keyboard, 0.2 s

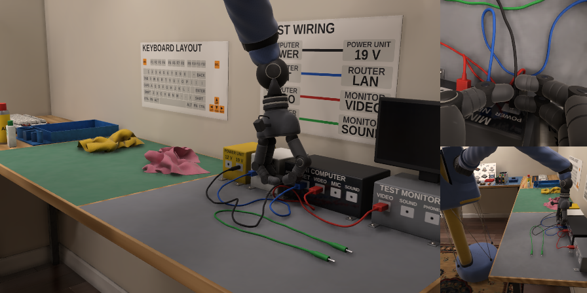R 153 303 1040, 11 97 -22, -71 23 67, 1, tips 0 -12 158, 15 11 160, -15 12 160. Base. Camera 345, 0 20 98, 100 -1 0

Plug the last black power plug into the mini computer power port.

> d3 w4 x1
